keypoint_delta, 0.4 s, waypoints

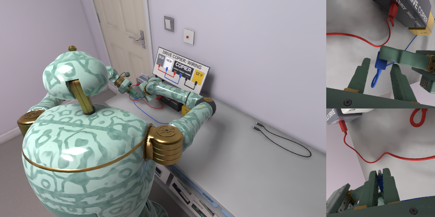R -171 687 855, -48 70 53, 49 71 -51, 10. L -197 684 844, 70 67 -25, 49 -71 -51, 36. Base. Camera 779, -4 68 73, 100 5 0

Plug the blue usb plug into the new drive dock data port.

R500500500505507495495493505 L505504498499501501499501501 B500500500
